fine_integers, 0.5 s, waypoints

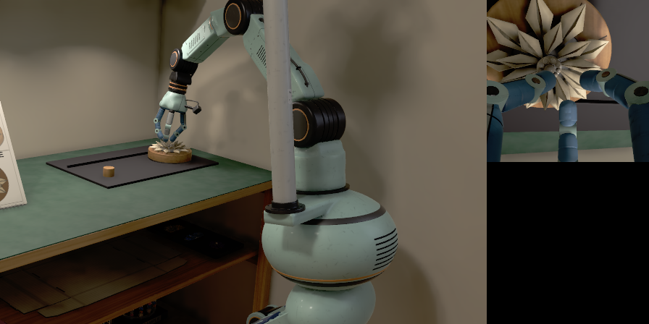R 565 -81 83, 7 17 -98, 32 93 18, 26, tips 0 -21 147, 18 10 147, -18 10 147. Base. Camera -804 1252 518, 60 -76 -25, -77 -63 9
56466,-8073,8267,5146,30477,2726,2597,0,-2113,14674,1843,1048,14655,-1784,1035,14658,0,0,0

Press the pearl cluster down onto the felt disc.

56566,-7916,7429,5136,30427,2926,2712,0,-2112,14679,1796,1102,14647,-1746,1025,14660,50,1,0
